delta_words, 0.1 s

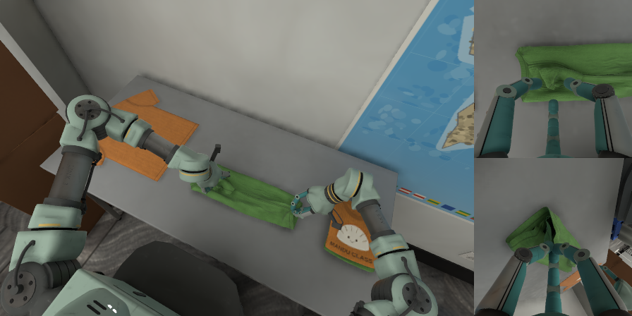R 229 801 296, -50 87 0, -87 -50 0, 0, tips 0 -7 148, 3 5 146, -7 6 148. L -59 791 413, 17 92 35, 98 -20 4, 41, tips 0 29 147, 24 -15 147, -25 -13 147. Base. Camera 888, 2 85 53, 100 -3 0

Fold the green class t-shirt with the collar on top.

R right 0 open 35t500528481i474482476m532480472 L right 4 down 23 near 2 tipnear 5 tipleft 3 close 1t500499500i500501499m501500500 B500500500
